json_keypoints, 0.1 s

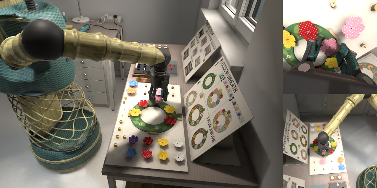R 769 -151 56, 0 -1 -100, 80 60 -1, 55. Camera 856 -939 694, -17 77 -61, 98 22 0
{"arm": {"points": [769.5, -149.9, 176.2, 739.4, -173.5, 56.4, 799.2, -128.4, 56.0]}}

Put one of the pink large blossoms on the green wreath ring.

{"arm": {"points": [771.0, -149.6, 175.9, 740.6, -172.7, 56.3, 799.0, -127.8, 55.5]}}
